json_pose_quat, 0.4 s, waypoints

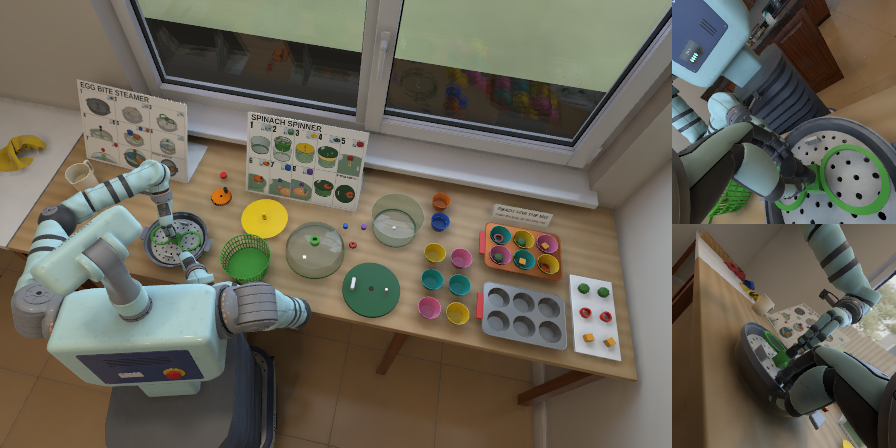R 356 31 39, 37 20 -91, 81 41 42, 3, tips 14 32 104, 19 47 105, 4 49 104. L 445 77 100, 0 0 -100, 97 26 0, 25, tips 13 -19 105, 18 -57 105, 4 -57 105. Base. Camera -298 -378 1354, 51 -6 -86, -6 -100 3
{"right": {"position": [0.356, 0.031, 0.039], "rotation": [0.110, 0.509, 0.833, 0.185], "gripper": 0.003, "thumb": [0.014, 0.032, 0.104], "index": [0.019, 0.047, 0.105], "middle": [0.004, 0.049, 0.104]}, "left": {"position": [0.445, 0.077, 0.100], "rotation": [0.001, 0.608, 0.794, 0.000], "gripper": 0.025, "thumb": [0.013, -0.019, 0.105], "index": [0.018, -0.057, 0.105], "middle": [0.004, -0.057, 0.105]}, "base": [0.000, 0.000, 0.000]}

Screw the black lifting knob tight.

{"right": {"position": [0.356, 0.032, 0.039], "rotation": [0.110, 0.509, 0.834, 0.183], "gripper": 0.000, "thumb": [0.017, 0.055, 0.093], "index": [0.017, 0.033, 0.099], "middle": [0.004, 0.044, 0.102]}, "left": {"position": [0.444, 0.079, 0.100], "rotation": [0.000, 0.193, 0.981, -0.001], "gripper": 0.039, "thumb": [0.013, -0.013, 0.104], "index": [0.018, -0.064, 0.105], "middle": [0.004, -0.064, 0.105]}}
